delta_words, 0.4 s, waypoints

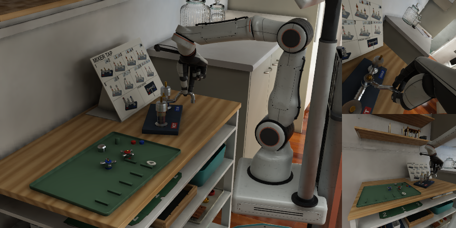R 74 700 1871, 0 100 0, 27 0 96, 11, tips 21 47 177, 33 80 179, 9 80 177, -14 58 85, -30 57 77. Base. Camera 857, 1 40 92, 100 -1 0

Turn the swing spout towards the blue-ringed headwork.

R right 4 away 27 ccw 16 close 11t500506498i499496499m500498499r499501499l501500500 B500500500
